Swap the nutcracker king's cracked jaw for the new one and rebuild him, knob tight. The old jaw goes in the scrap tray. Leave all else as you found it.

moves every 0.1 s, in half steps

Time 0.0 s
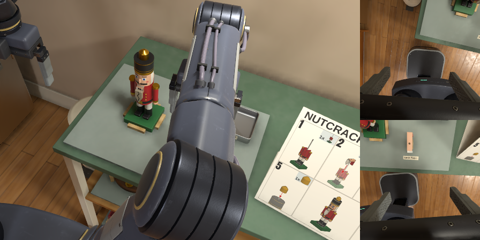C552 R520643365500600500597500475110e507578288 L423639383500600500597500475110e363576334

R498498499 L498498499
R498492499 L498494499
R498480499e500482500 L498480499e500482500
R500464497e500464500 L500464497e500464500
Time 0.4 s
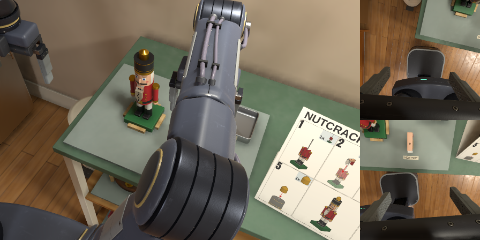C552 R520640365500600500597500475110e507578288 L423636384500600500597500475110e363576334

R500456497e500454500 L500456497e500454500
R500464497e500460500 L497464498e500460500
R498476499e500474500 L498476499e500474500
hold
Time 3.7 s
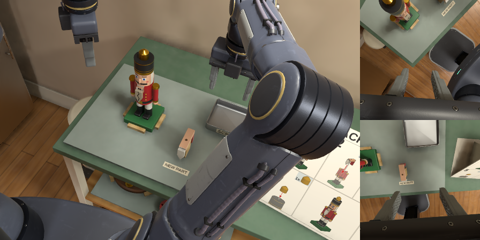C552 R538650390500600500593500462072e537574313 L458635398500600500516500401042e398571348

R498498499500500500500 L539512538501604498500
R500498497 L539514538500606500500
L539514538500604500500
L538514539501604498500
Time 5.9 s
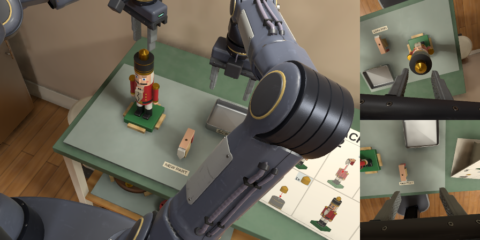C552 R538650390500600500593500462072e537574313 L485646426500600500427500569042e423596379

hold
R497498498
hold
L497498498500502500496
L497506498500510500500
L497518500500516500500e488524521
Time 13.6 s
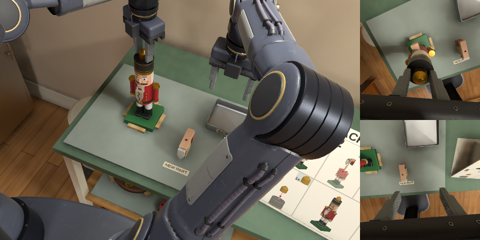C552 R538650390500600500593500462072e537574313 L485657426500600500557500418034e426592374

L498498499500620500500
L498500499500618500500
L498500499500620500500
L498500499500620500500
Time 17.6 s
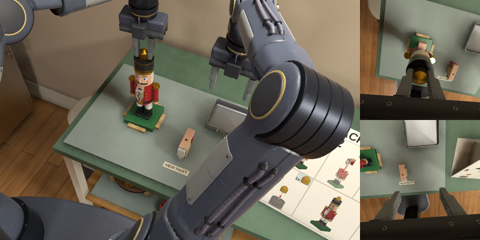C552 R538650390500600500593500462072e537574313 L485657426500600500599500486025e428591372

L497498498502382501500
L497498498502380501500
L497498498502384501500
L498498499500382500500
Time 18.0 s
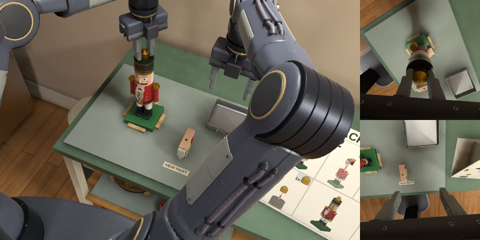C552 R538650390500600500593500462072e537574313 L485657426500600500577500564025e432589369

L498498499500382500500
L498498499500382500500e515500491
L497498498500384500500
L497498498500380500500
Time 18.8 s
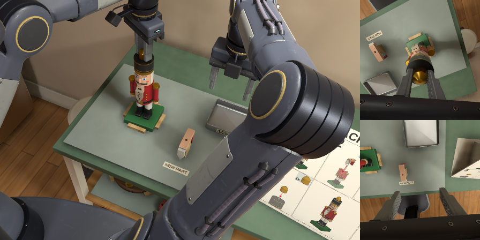C552 R538650390500600500593500462072e537574313 L485657426501600500432500573025e439588363

hold
hold
L498498499499500502500
L498498499
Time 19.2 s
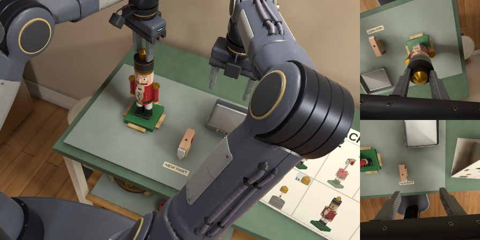C552 R538650390500600500593500462072e537574313 L485657426500600500428500569034e440588362

L498500499500500500500
hold
L497498498
hold
hold
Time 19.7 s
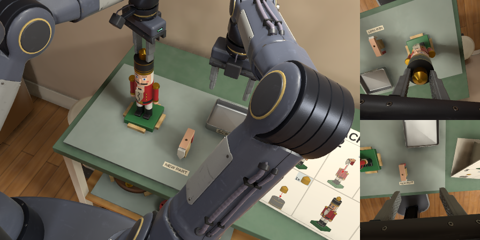C552 R538650390500600500593500462072e537574313 L485657426500600500428500569034e440588362

L497498498500546500500
L497498498500594500500
L496498499500616500500
L498500499500618500500
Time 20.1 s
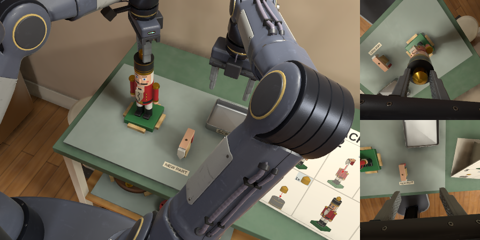C552 R538650390500600500593500462072e537574313 L485657426500600500471500596034e437588364

L498500499500620500500
L498498499500620500500
L496498499500618500500
L497498498500620500500
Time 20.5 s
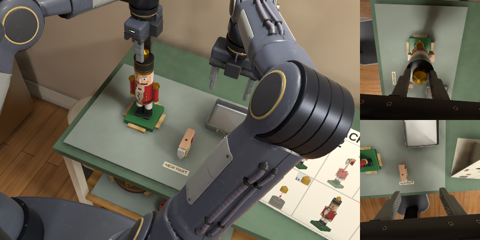C552 R538650390500600500593500462072e537574313 L485657426500600500552500585034e434589367

L497498498500618500500
L498498499498618499500
L498498499498618499500
L498500499500618500500
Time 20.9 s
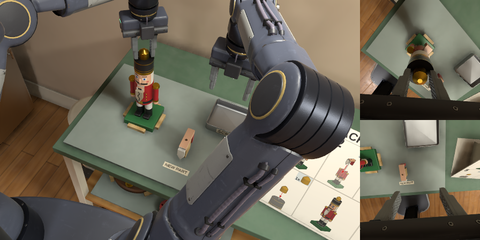C552 R538650390500600500593500462072e537574313 L485657426500600500598500519034e430590370

L497498498500620500500e482512519
L497498498500616500500
L498498499500618500500
L498500499500618500500
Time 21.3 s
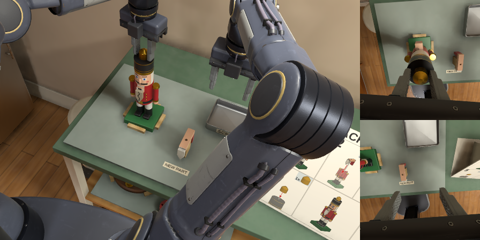C552 R538650390500600500593500462072e537574313 L485657426500600500580500440034e427592374

L498500499500620500500
L497498498500618500500
L498498496500618500500
L497498498500622500500
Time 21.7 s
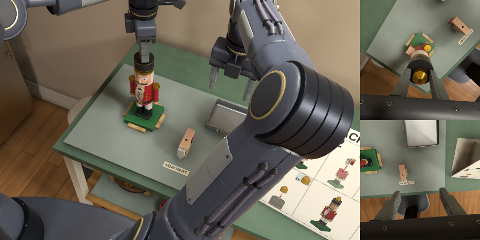C552 R538650390500600500593500462072e537574313 L485657426500600500508500400034e424593376

L498500499500618500500
L498500499500616500500
L498498499500616500500
L497498498500620500500e487518517
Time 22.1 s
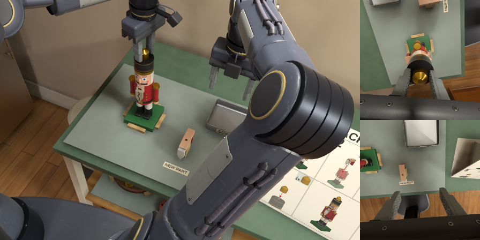C552 R538650390500600500593500462072e537574313 L485657426500600500431500427034e422596379

L498498499500618500500
L498498499500620500500
L498498499500618500500
L497500498498620499500
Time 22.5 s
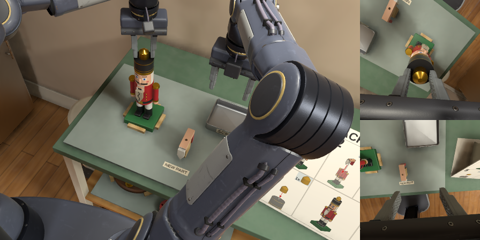C552 R538650390500600500593500462072e537574313 L485657426499600500400499502034e420599382

L497500498498620499500
L498498499501612498500
L498498499501572498500
L498498499500530500500
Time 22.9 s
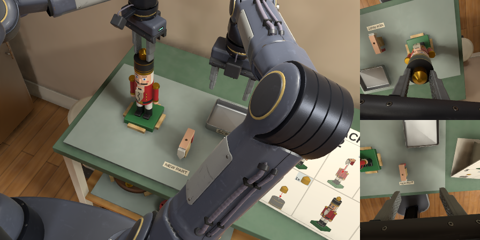C552 R538650390500600500593500462072e537574313 L485657426500600500426500568034e419601384

hold
L500498497500500500466
hold
hold
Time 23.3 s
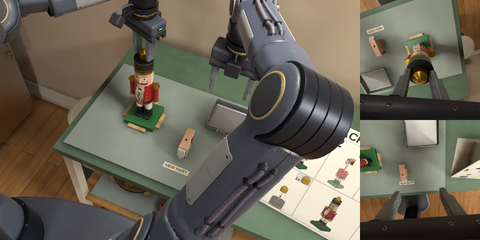C552 R538650390500600500593500462072e537574313 L485657426500600500428500569034e419601384

hold
hold
hold
L497498498500492500500
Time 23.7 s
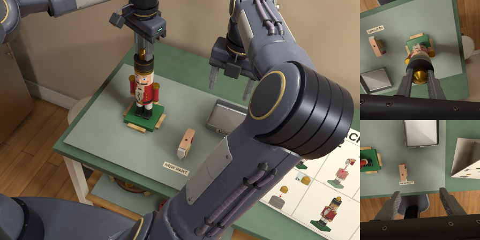C552 R538650390500600500593500462072e537574313 L485657426500600500428500569025e419601384

L497498498500454500500
L497498498500412500500
L497498498500388500500e505492494
L497498498500380500500
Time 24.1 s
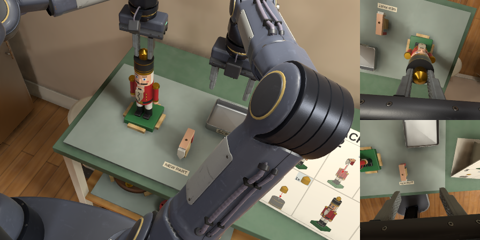C552 R538650390500600500593500462072e537574313 L485657426500600500401500515025e420599382

L497500498500380500500
L498500499500380500500
L498500499500382500500
L498498499500380500500
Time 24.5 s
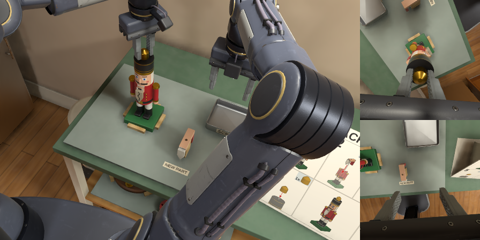C552 R538650390500600500593500462072e537574313 L485657426500600500423500437025e421597380

L498500499500380500500
L498500499500380500500
L500500497502380501500
L500500497500380500500
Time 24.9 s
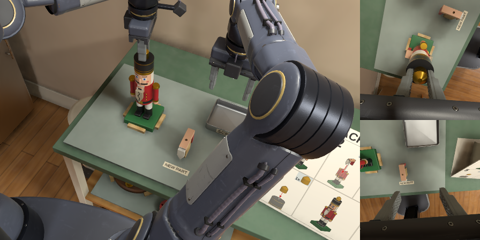C552 R538650390500600500593500462072e537574313 L485657426500600500496500400025e424594377

L498500499500378500500e512496491
L498500499500380500500
L498500499500380500500
L498500499500380500500
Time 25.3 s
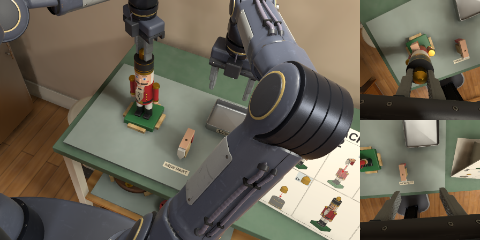C552 R538650390500600500593500462072e537574313 L485656426500600500572500431025e426592374

L498500499500382500500
L498500499500382500500
L498500499500382500500
L498500499500382500500
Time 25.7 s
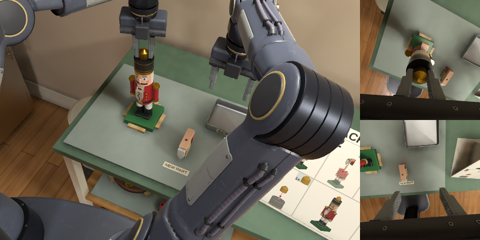C552 R538650390500600500593500462072e537574313 L485656426500600500600500506025e429590371

L498500499500382500500
L497500498500380500500
L497500498500380500500
L497500498500382500500
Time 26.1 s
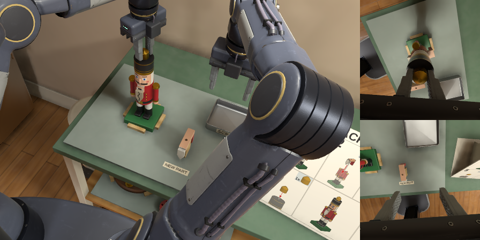C552 R538650390500600500593500462072e537574313 L485656426500600500562500579025e432589368

L498500499500382500500
L497500498500380500500
L497500498500382500500e516500492
L497500498500384500500
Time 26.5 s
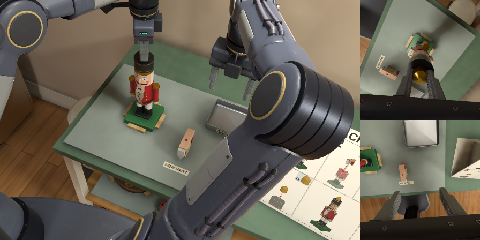C552 R538650390500600500593500462072e537574313 L485656426500600500483500599025e436588365

L497500498500382500500
L497500498499390502510
L497500498499430502509
L497500498500470500500
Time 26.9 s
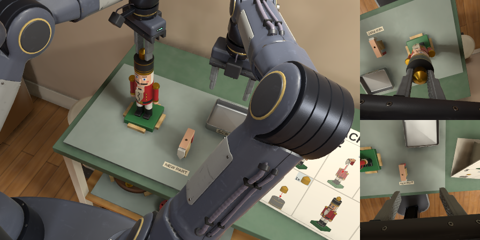C552 R538650390500600500593500462072e537574313 L485656426500600500428500570025e439588363

hold
hold
hold
hold
hold
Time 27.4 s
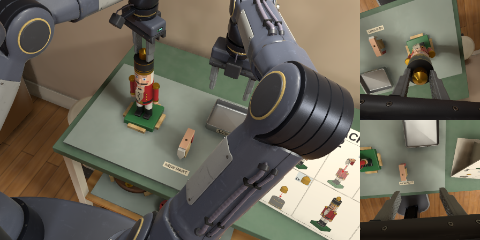C552 R538650390500600500593500462072e537574313 L485657426500600500428500569034e439588363

L498498499500546500500
L498498499500594500500
L496498499500616500500
L497498498500618500500
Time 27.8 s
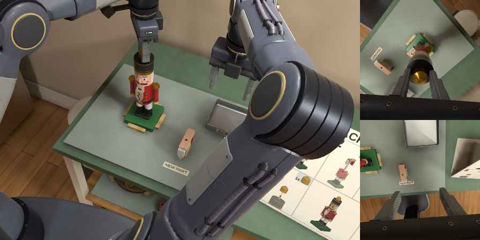C552 R538650390500600500593500462072e537574313 L485657426500600500481500598034e437588364

L498498499500618500500
L498498499500620500500
L498498499500618500500
L497498498498618499500
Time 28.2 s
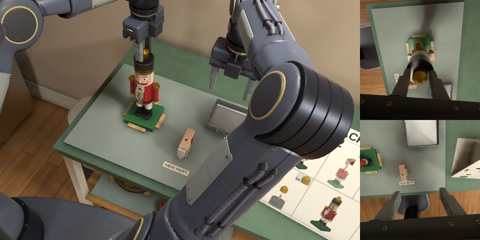C552 R538650390500600500593500462072e537574313 L485657426500600500561500580034e434589367

L497498498498620499500
L497498498500618500500
L498500499500618500500
L498500499500618500500
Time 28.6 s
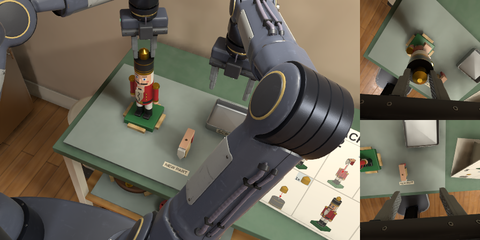C552 R538650390500600500593500462072e537574313 L485657426500600500600500508034e430590370

L498500499500620500500e480512522
L497498498500618500500
L497498498500620500500
L497498498500620500500
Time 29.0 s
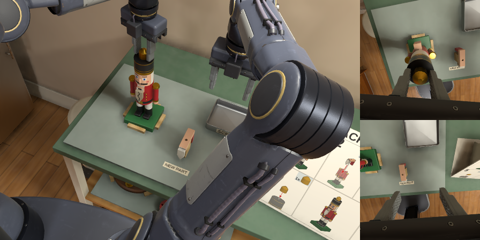C552 R538650390500600500593500462072e537574313 L485656426500600500572500431034e426592374

L498498499500620500500
L498498499500618500500
L498500499500618500500
L497500498500616500500
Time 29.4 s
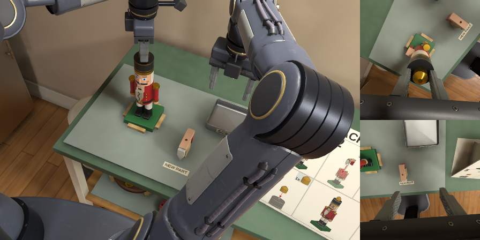C552 R538650390500600500593500462072e537574313 L485656426500600500499500400034e424594377

L497500498500618500500
L500498497500620500500
L500498497500618500500
L498498499500618500500
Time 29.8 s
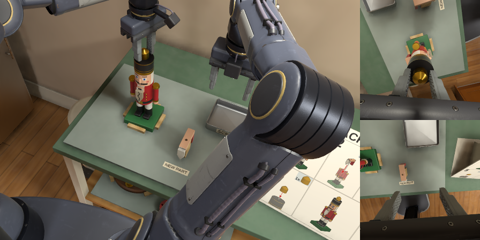C552 R538650390500600500593500462072e537574313 L485656426500600500424500435034e422596379

L497498498500618500500
L497498498500618500500
L497500498500618500500
L498500499500620500500e492520517
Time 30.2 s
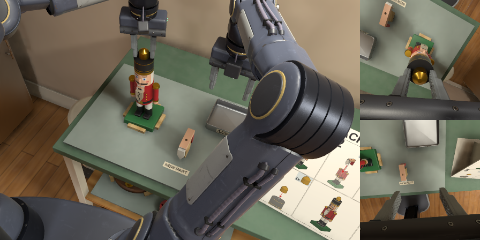C552 R538650390500600500593500462072e537574313 L485656426500600500401500513034e420598381

L498500499500618500500
L498498499500608500500
L497498498500572500500
L498498499500528500500
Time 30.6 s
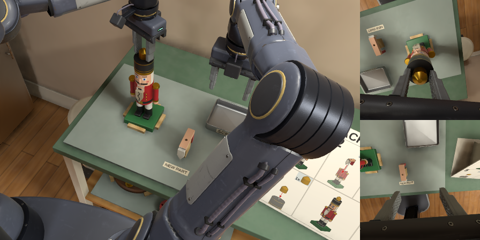C552 R538650390500600500593500462072e537574313 L485657426500600500427500569034e419601384

hold
L498498499501500498466
hold
hold
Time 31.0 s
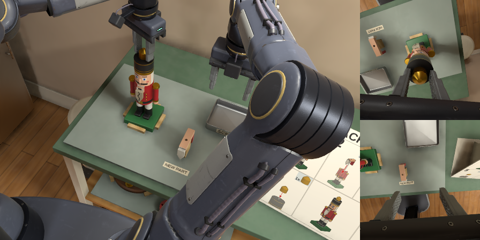C552 R538650390500600500593500462072e537574313 L485656426500600500428500569034e419601384

hold
hold
hold
L497498498500492500500
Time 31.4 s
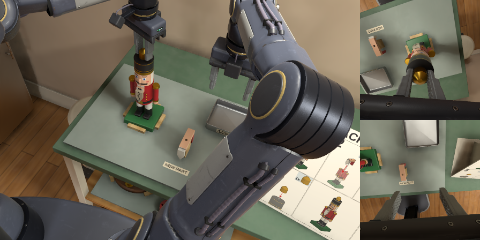C552 R538650390500600500593500462072e537574313 L485656426500600500428500569025e419601384

L497498498500454500500
L498498499500412500500
L498498499500390500500
L498498499500384500500
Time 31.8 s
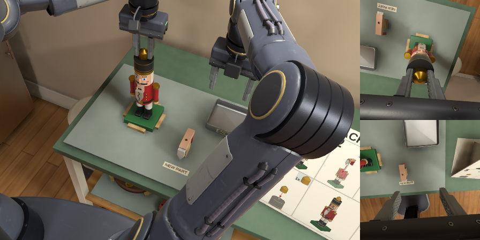C552 R538650390500600500593500462072e537574313 L485656426500600500401500516025e420599382

L497498498500384500500e508494493
L497498498500384500500
L498498499500384500500
L498498499500382500500
